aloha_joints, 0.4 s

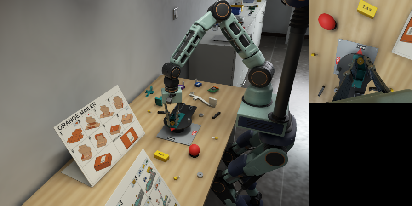R joints 4 35 45 113 -34 46 -58, 403 233 90, -1 -1 -100, 88 48 -1, 23. Torso joints 287. Base. Camera -34 1289 865, 39 -77 -50, -90 -43 -4
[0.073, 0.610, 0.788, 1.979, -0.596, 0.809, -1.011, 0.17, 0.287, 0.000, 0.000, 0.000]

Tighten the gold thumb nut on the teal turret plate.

[-0.113, 0.531, 0.553, 1.977, -0.409, 0.748, -0.216, 0.00, 0.287, 0.000, 0.000, 0.000]
